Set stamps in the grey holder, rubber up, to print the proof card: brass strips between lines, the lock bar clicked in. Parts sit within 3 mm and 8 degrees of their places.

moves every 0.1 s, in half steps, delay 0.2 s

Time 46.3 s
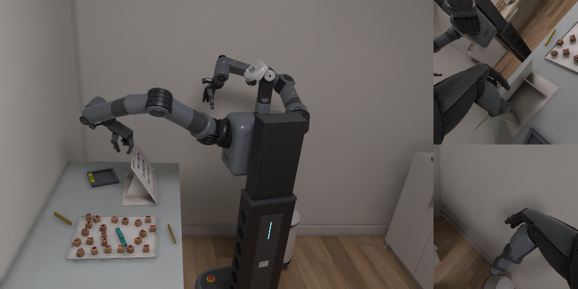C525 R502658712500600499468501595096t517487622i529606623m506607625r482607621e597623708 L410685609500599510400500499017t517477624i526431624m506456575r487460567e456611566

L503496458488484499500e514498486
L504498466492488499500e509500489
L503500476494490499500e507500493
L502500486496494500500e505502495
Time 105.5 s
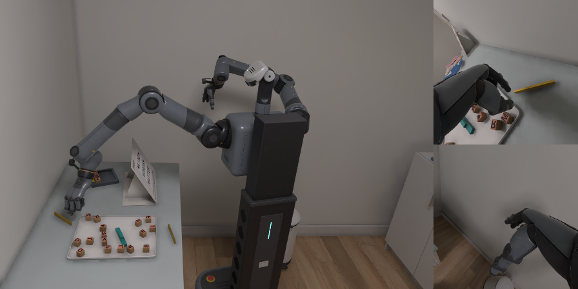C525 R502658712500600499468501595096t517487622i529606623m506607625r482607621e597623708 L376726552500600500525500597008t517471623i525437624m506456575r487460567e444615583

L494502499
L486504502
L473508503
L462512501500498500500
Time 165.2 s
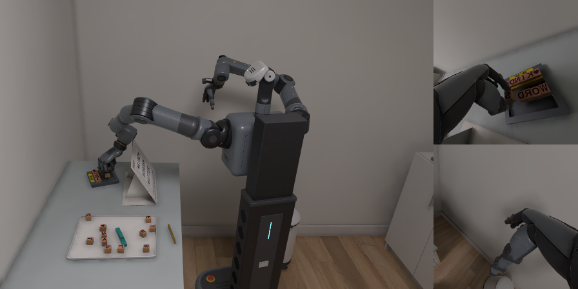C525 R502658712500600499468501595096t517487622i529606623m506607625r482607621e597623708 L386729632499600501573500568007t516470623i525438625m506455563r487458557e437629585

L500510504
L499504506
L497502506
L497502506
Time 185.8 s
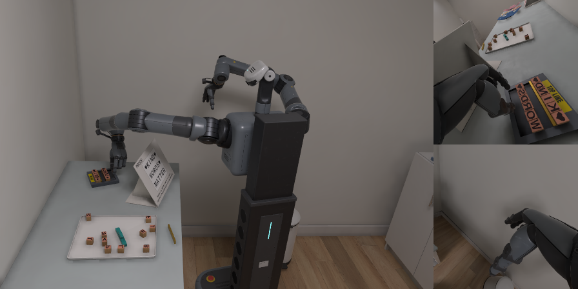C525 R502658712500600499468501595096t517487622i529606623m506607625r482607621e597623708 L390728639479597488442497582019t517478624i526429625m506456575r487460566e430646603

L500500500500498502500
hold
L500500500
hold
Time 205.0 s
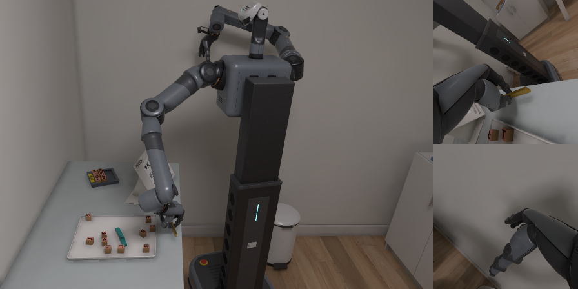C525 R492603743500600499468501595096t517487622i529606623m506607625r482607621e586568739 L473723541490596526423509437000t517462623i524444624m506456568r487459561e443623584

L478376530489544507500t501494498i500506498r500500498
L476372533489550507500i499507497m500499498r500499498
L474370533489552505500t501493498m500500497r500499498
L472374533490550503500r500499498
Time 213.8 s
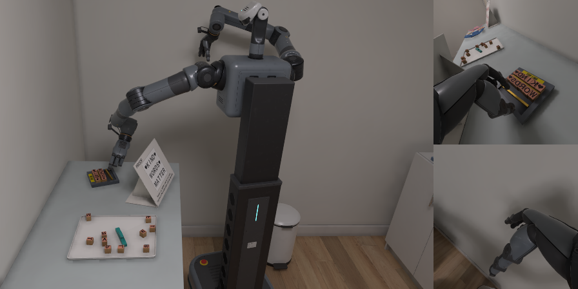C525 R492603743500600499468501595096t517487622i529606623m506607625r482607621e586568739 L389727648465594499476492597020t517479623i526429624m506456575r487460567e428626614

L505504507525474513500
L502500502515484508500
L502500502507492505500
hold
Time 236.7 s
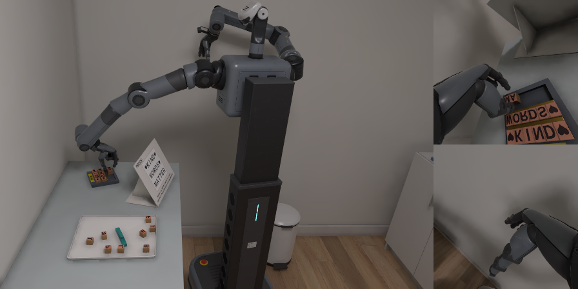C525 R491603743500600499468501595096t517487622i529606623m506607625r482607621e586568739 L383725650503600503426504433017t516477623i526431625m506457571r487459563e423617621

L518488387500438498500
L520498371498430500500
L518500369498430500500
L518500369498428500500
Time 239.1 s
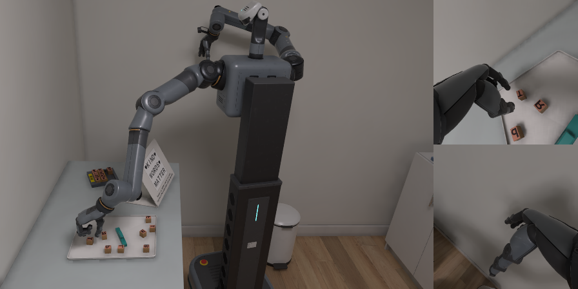C525 R491603743500600499468501595096t517487622i529606623m506607625r482607621e586568739 L401724514500600500599500517017t517477623i526431625m506456574r487460567e444619580

L498506504
L493512509
L488520517500498500500
L485526520500496500500
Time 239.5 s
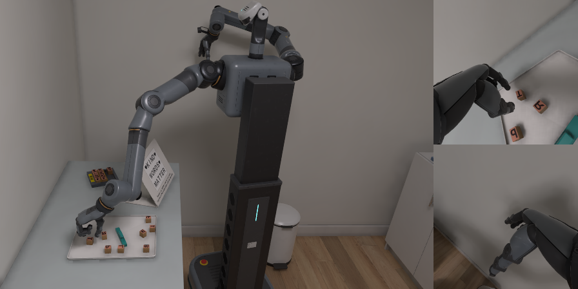C525 R492603743500600499468501595096t517487622i529606623m506607625r482607621e586568739 L401725515500600500599500517017t517477623i526431625m506456574r487460567e444619580

L490530513
L495528507t500498500i500504499
L500522502t500496500i499506499
L498512500
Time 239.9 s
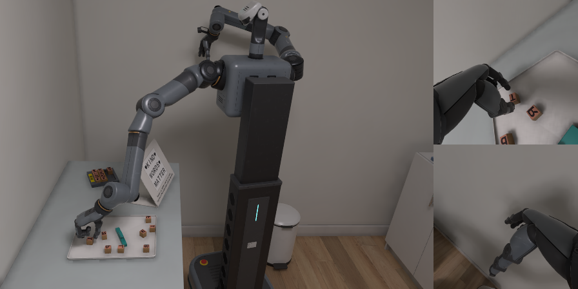C525 R491603743500600499468501595096t517487622i529606623m506607625r482607621e586568739 L399731518501600500598499519016t517477623i525431625m506456574r487460567e446624581

L500506500t500496500i500504500
L500502500t500497500i500503500
Lt500497500
Lt500499500
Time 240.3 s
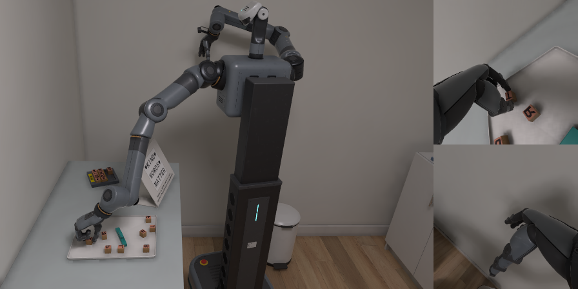C525 R492603743500600499468501595096t517487622i529606623m506607625r482607621e586568739 L398733518501600500598500519010t517473623i525437625m506456574r487460567e447626581

Lt501495499i500505499m500500498r500500498
Lt501491498i499509497m500500497r500500497
L500498500
L500488500t501490498i499510497m500500497r500500497
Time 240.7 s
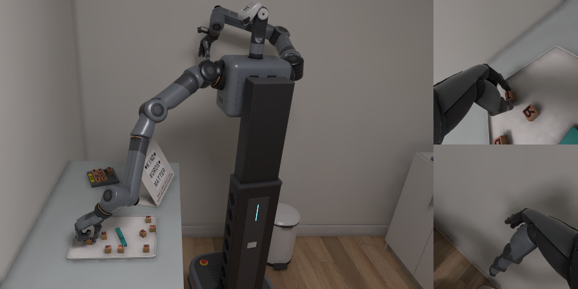C525 R492603743500600499468501595096t517487622i529606623m506607625r482607621e586568739 L398733518500600500598500519008t517472623i525438625m506456573r487460566e447626581

L500476500m500500497r500500497
L500456502m500500497
L499442510500504500500m500500497r500500497
L496444536502520500500e461444521
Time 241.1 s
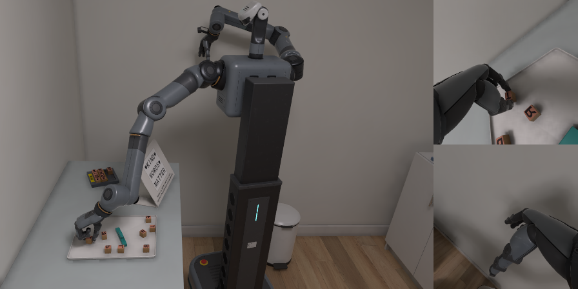C525 R491603743500600499468501595096t517487622i529606623m506607625r482607621e586568739 L399728518500600500598500519007t516471623i525439625m506456569r487460561e444620581

L494458564502538500500m500500497r500499497
L490476598500556500500
L487492621500570500500t503490498m500500497r500499498
L488500633502578498500
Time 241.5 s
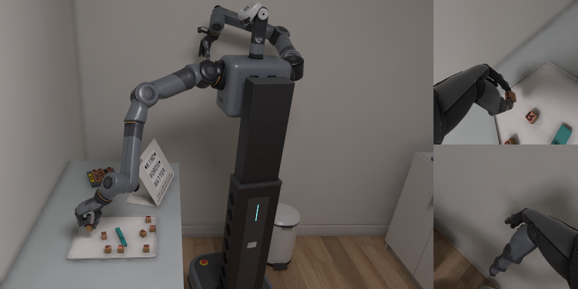C525 R492603743500600499468501595096t517487622i529606623m506607625r482607621e586568739 L398719528500600499600500499007t516471623i525439625m506456566r487459559e436608587

L487502637502580498500
L487500635502580498500m500499499r500499499
L487500637504580499500
L487500637502580500500
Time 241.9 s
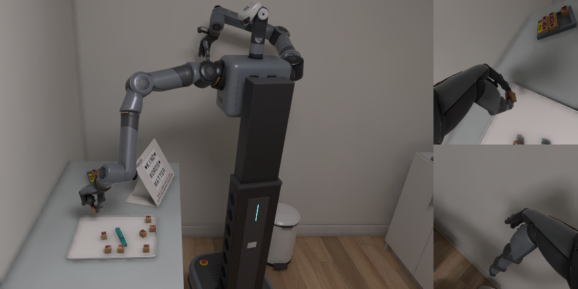C525 R491603743500600499468501595096t517487622i529606623m506607625r482607621e586568739 L395719556500600499584499446007t516471624i525439625m506456564r487459557e431602593

L487500635502580500500
L487500635502580498500
L485500635502578498500
L485500635502578500500
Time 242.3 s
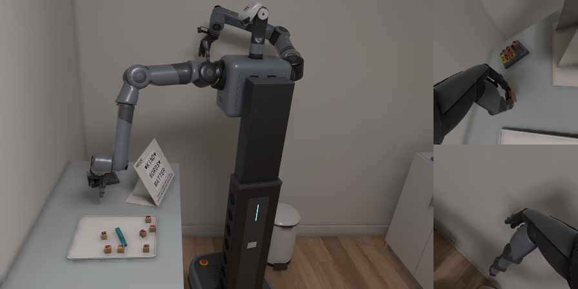C525 R492603743500600499468501595096t517487622i529606623m506607625r482607621e586568739 L392719585500600499541500409008t516471624i525439625m506455563r487458557e428597599

L485500635500580500500
L485500635500580500500
Re498500500 L486502633500578500500e485532537
L486510627500576500500e484552544
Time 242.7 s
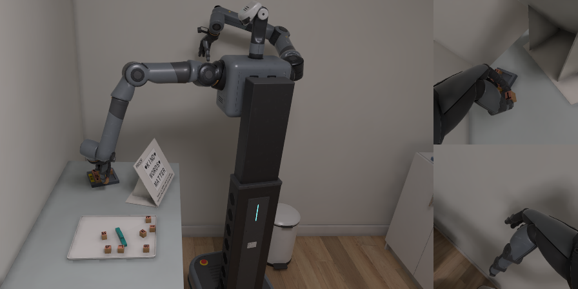C525 R492603743500600499468501595096t517487622i529606623m506607625r482607621e586568739 L389719613500600500484500401008t516471624i525439625m506455563r487458557e425597605

L487520619500570500500e488568551
L491524590500552500500
L493520558500534500500
L497510526500516500500
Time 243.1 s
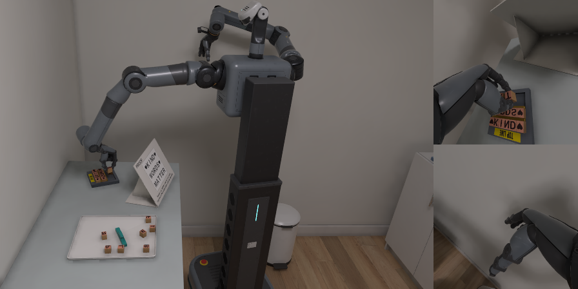C525 R491603743500600499468501595096t517487622i529606623m506607625r482607621e586568739 L386722640499600500436500423008t516471624i525438625m506455563r487458557e423609614

hold
hold
hold
L498506500500502500500
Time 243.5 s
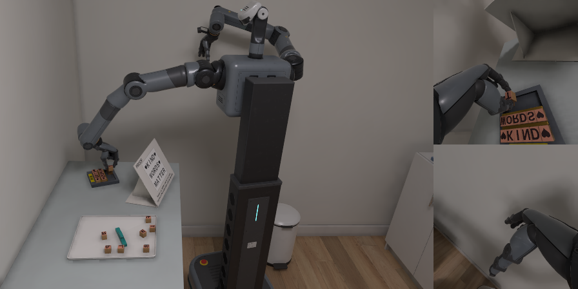C525 R491603743500600499468501595096t517487622i529606623m506607625r482607621e586568739 L386725645500600500428500431008t516471624i525438625m506455563r487458557e423613617

L498514502498506500500
L500520502
L500524500500502500500
L500526498
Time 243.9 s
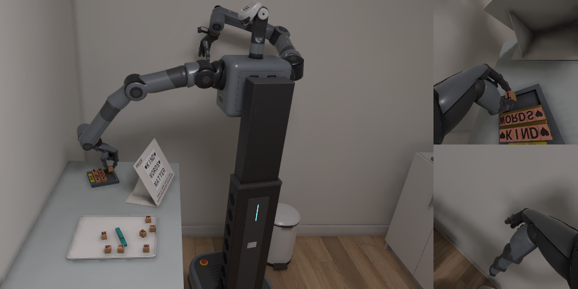C525 R491603743500600499468501595096t517487622i529606623m506607625r482607621e586568739 L385727645500600499426500433008t516471624i525438625m506455563r487458557e424616618

L500526500
L500518502
L500510504
L499504506
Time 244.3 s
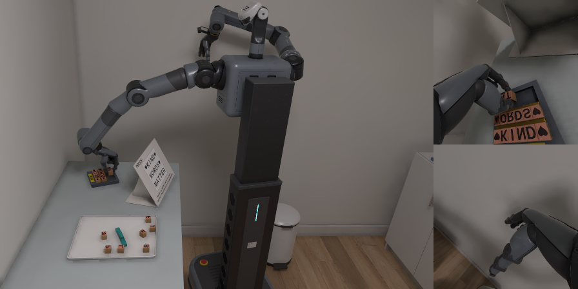C525 R491603743500600499468501595096t517487622i529606623m506607625r482607621e586568739 L385732645500600500426500433008t516471624i525438625m506455563r487458557e425623620

L499502508
L499502506
L500504502
hold
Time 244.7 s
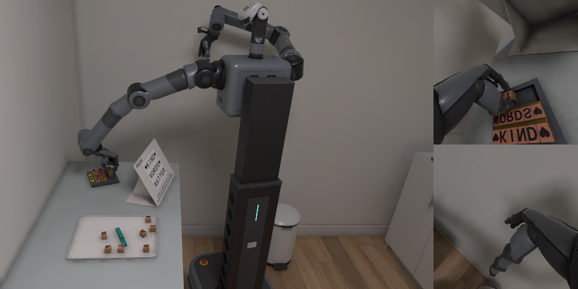C525 R491603743500600499468501595096t517487622i529606623m506607625r482607621e586568739 L385733646500600500426500433008t516471624i525439625m506455563r487458557e426625621

hold
hold
L500500500t502492498i499507498r500499500
Lt501497499i500502499r500499500
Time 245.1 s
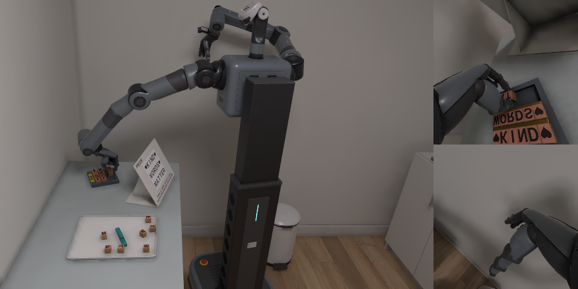C525 R492603743500600499468501595096t517487622i529606623m506607625r482607621e586568739 L385733646500600500426500433008t516471624i525439625m506455563r487458557e426625621

L502500500t500501500i500499500r500501500
Lt500501500i500499500r500501500
L504500502t500502500i500498500
L504498502t500502500i500497500
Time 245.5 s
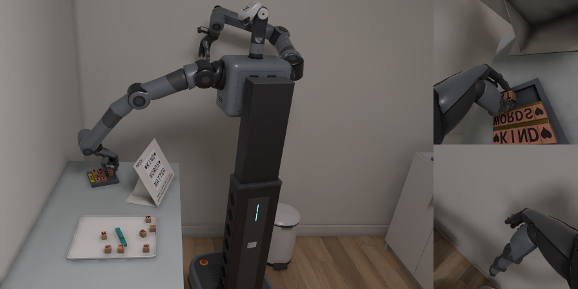C525 R491603743500600499468501595096t517487622i529606623m506607625r482607621e586568739 L385733646500600500426500433010t516473624i525437625m506455563r487458557e426625621

L502490500t500505500i500494500m500500502r500500502
L500478498t501504500m500501506r500501505
L501458494500496500500t501502500m500500506r500502506
L504444484500490500500m500500506r500502506
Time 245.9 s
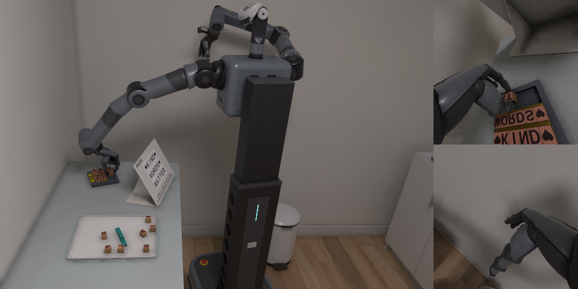C525 R491603743500600499468501595096t517487622i529606623m506607625r482607621e586568739 L386731646500600500426500433016t516477624i525432625m506456566r487458558e425621620

L510448455500468500500i500499500m500500506r500500505
L518464422502444500500r500500504
L523482390502422500500
L526494370502408500500
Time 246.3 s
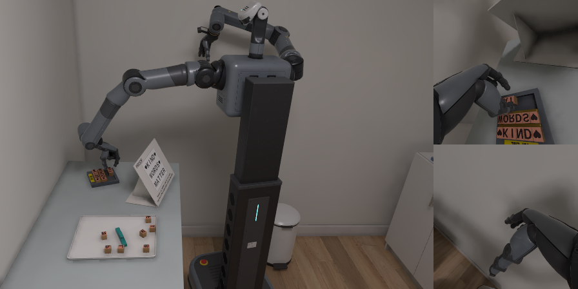C525 R491604744500600499468501595096t517487622i529606623m506607625r482607621e586568739 L388721637500600500443499418017t517477624i526431625m506456573r487460565e423604611

L527500362500404500500m500500501
L527500360500402500500e508470483
L531500363500404500500
L540502370500408502500
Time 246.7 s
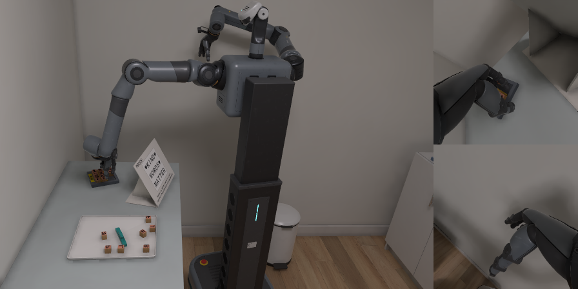C525 R492603743500600499468501595096t517487622i529606623m506607625r482607621e586568739 L393720609501600500510500400017t517477624i526431625m506456575r487460566e426593604

L561502379498414502500
L582502391498420500500
L597500401500426500500
L604500408500428502500
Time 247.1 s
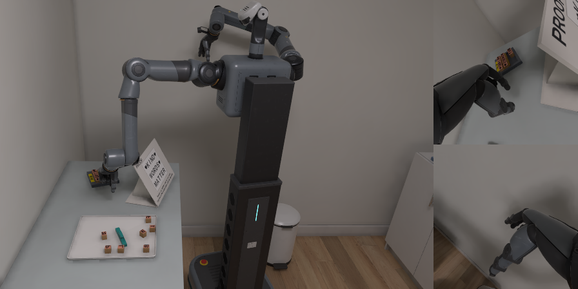C525 R491603743500600499468501595096t517487622i529606623m506607625r482607621e586568739 L408720581501600500572500431017t517477624i526431625m506456575r487460566e427592600

L608502410498430502500
L608502410498430500500
L606502410500430500500
L606502410500430500500
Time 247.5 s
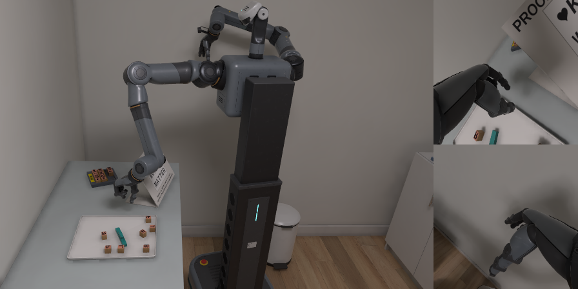C525 R492603743500600499468501595096t517487622i529606623m506607625r482607621e586568739 L429719564500600500596500471017t517477624i526431625m506456575r487460566e430597595

L603510412500432500500
L597518419500438498500
L574524441500454498500e525546475
L547522463498470500500
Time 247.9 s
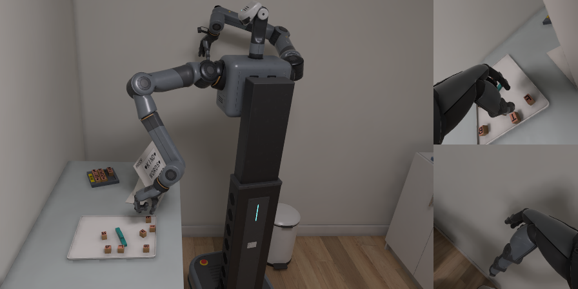C525 R492603743500600499468501595096t517487622i529606623m506607625r482607621e586568739 L453722543500600501597500524017t517477624i526431625m506456575r487460566e436607586

L520516484498486500500
hold
hold
L498500500500500500500
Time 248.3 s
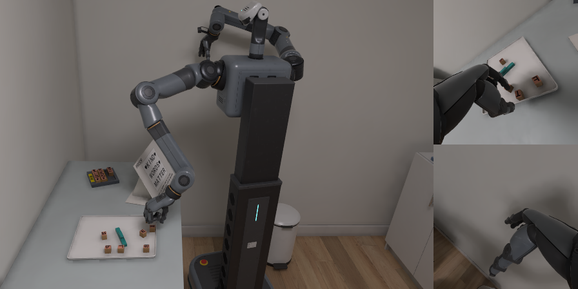C525 R491603743500600499468501595096t517487622i529606623m506607625r482607621e586568739 L457724540500600500594500534017t517477624i526431625m506456575r487460566e438612584

L500500500
hold
L496506503
L489512507500502500500
L485520510500504500500
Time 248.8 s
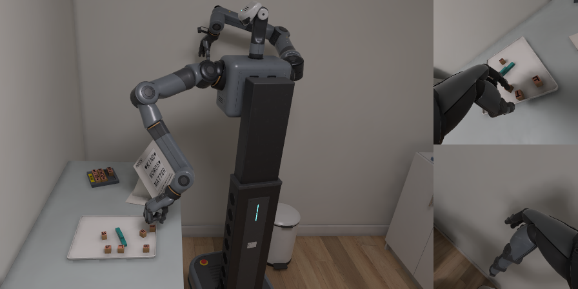C525 R492603743500600499468501595096t517487622i529606623m506607625r482607621e586568739 L457724540500600500594500534017t517477624i526431625m506456575r487460566e438612584

L482526512500504500500
L487528508
L496526503500502500500t500497500i500502500
L500520500t500495500i500504500
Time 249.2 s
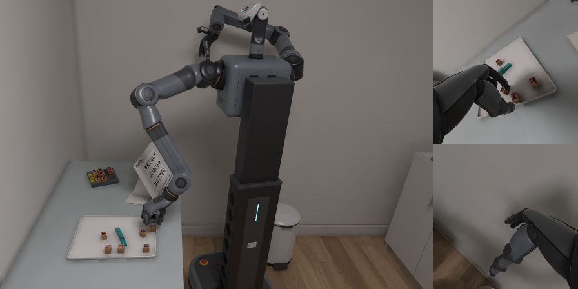C525 R491603743500600499468501595096t517487622i529606623m506607625r482607621e586568739 L454729542500600500595500532017t517477624i526431625m506456575r487460566e439614585

L500514500t500495500
Lt500495500i500504500
Lt500496500i500504500
Lt500496500i500504500
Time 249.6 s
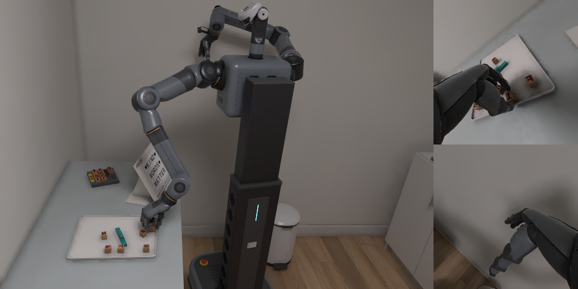C525 R492603743500600499468501595096t517487622i529606623m506607625r482607621e586568739 L453733542500600500595500531010t517472624i525435625m506456575r487460566e440616584

Lt500499500i500501500
Lt501495498i500504498m500500499r500500499
Lt501491497i499508497m500500497r500500497
L500498500t501490497i499509497
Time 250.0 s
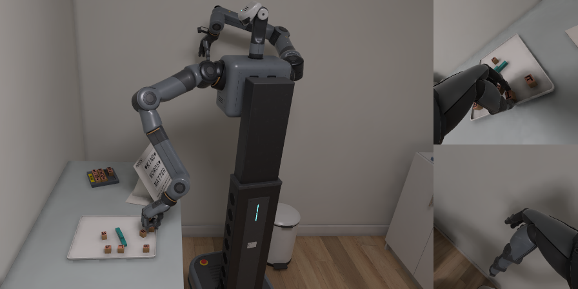C525 R491603743500600499468501595096t517487622i529606623m506607625r482607621e586568739 L453733542500600500595500531009t517471624i525436625m506456575r487460566e440616584

L500490500m500500497r500500497
L500476500m500500497r500500497
L500456502m500500497r500500497
L493442505500504500500m500500497r500500497
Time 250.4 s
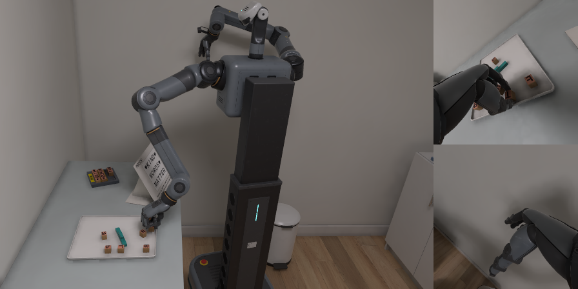C525 R491603743500600499468501595096t517487622i529606623m506607625r482607621e586568739 L453732542500600500595500531007t516469623i525437624m506456571r487460563e439615585

L475444521500518500500
L453460541500534500500m500500497r500499497
L426478561500550500500
L406492575502562500500
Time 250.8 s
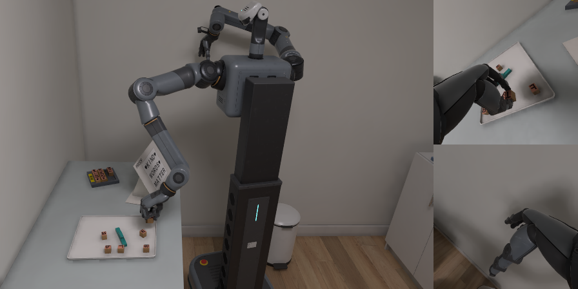C525 R492603743500600499468501595096t517487622i529606623m506607625r482607621e586568739 L450721545500600500597500522007t516469623i525437624m506456568r487460560e434605588

L397500582502568500500m500500497r500499499
L395500584500570500500
L395500584500570500500
L397498582502570500500t503492498i499509497m500499499r500499499
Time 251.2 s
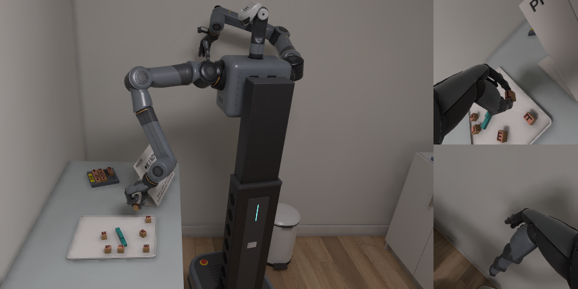C525 R491603743500600499468501595096t517487622i529606623m506607625r482607621e586568739 L430719561500600500597500476007t516469623i525437624m506456565r487459558e429597595

L399498584502570500500
L401498587500570500500
L414500592500574500500
L431500602502582500500
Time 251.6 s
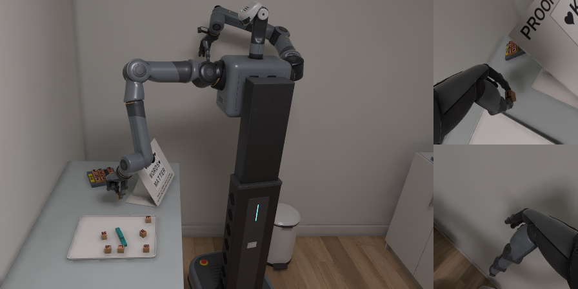C525 R492603743500600499468501595096t517487622i529606623m506607625r482607621e586568739 L407719580500600500572499431007t517469623i525437624m506455563r486457557e427592600

L454500615502588500500
L470498627502594500500
L478498630500596500500
L482502629500598500500
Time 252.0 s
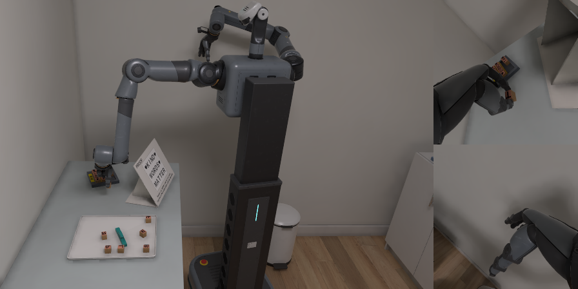C525 R491603743500600499468501595096t517487622i529606623m506607625r482607621e586568739 L394720603500600500518500402007t517470623i525437624m506455563r486457557e426593603

Re500498500 L485512625502594500500e486556535
L484520615502586498500
L489522589500566498500
L495522554498542498500
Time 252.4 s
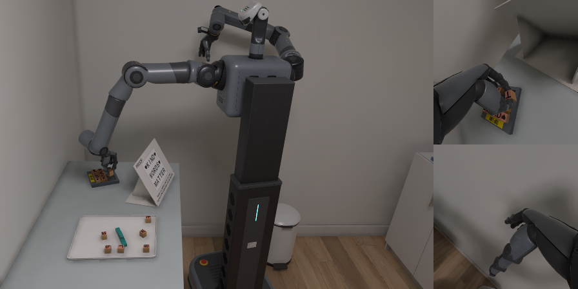C525 R492603743500600499468501595096t517487622i529606623m506607625r482607621e586568739 L389721633499600501443500418007t517470623i525437624m506455563r486457557e424604610

L499512526500520498500
hold
hold
L502500500
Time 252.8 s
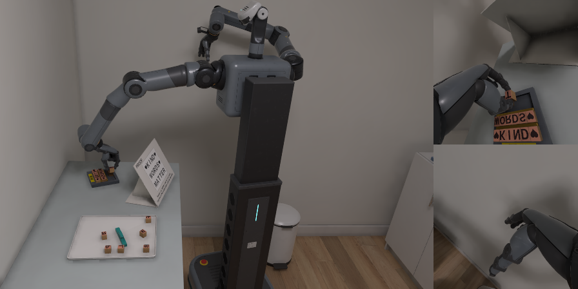C525 R491603744500600499468501595096t517487622i529606623m506607625r482607621e586568739 L388724641500600500428500430007t517470623i525437624m506455563r486457557e423611615

hold
hold
L500500502
L500500502
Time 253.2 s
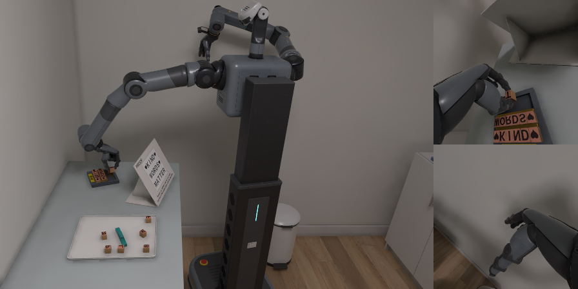C525 R491603743500600499468501595096t517487622i529606623m506607625r482607621e586568739 L388725641501600500428501430007t517470623i525437624m506455563r486457557e423611615

hold
hold
hold
hold
